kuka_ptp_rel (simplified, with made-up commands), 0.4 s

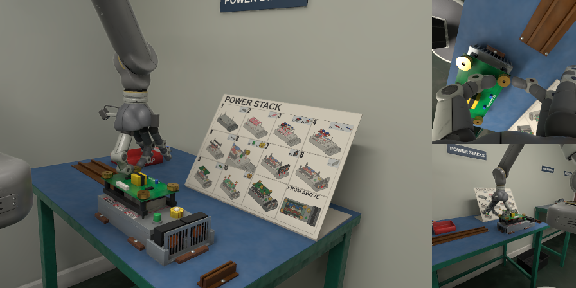R joints -5 23 1 121 -11 42 -16, 505 46 102, 0 0 -100, 98 19 0, 29, tips 0 -27 158, 30 122 159, 0 25 160, -30 122 159. Torso joints 747. Base. Camera -129 -564 391, 84 49 -24, 52 -85 6

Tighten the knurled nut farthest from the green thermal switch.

PTP_REL {A1 -0.11, A2 -3.62, A3 -0.22, A4 -0.28, A5 -1.06, A6 4.54, A7 -0.52}
GRIP(29.9)
SET_middle({middle_x 0.0, middle_y 1.6, middle_z -0.1})
